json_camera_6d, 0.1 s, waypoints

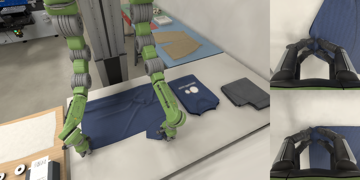R -292 356 747, 1 63 78, -37 -72 59, 13, tips 18 -15 146, 18 13 145, -18 13 145, -18 -16 145. L 203 291 794, 1 63 78, -37 -72 59, 6, tips 18 11 145, 18 -10 144, -18 -11 145, -18 11 144. Base. Camera 817, -1 -63 -78
{"right": {"position": [-0.292, 0.356, 0.747], "rotation": [-0.929, 0.294, -0.226, -0.371, -0.720, 0.587], "gripper": 0.013, "thumb": [0.018, -0.015, 0.146], "index": [0.018, 0.013, 0.145], "middle": [-0.018, 0.013, 0.145], "ring": [-0.018, -0.016, 0.145]}, "left": {"position": [0.203, 0.291, 0.794], "rotation": [-0.931, 0.288, -0.225, -0.366, -0.722, 0.587], "gripper": 0.006, "thumb": [0.018, 0.011, 0.145], "index": [0.018, -0.010, 0.144], "middle": [-0.018, -0.011, 0.145], "ring": [-0.018, 0.011, 0.144]}, "base": [0.000, 0.000, 0.000]}

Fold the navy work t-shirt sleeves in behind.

{"right": {"position": [-0.292, 0.358, 0.751], "rotation": [-0.929, 0.294, -0.226, -0.371, -0.722, 0.584], "gripper": 0.015, "thumb": [0.018, -0.016, 0.146], "index": [0.018, 0.015, 0.146], "middle": [-0.018, 0.016, 0.146], "ring": [-0.018, -0.018, 0.146]}, "left": {"position": [0.203, 0.292, 0.798], "rotation": [-0.930, 0.290, -0.224, -0.366, -0.723, 0.586], "gripper": 0.012, "thumb": [0.018, 0.015, 0.146], "index": [0.018, -0.015, 0.146], "middle": [-0.018, -0.015, 0.146], "ring": [-0.018, 0.014, 0.146]}, "base": [0.000, 0.000, 0.000]}
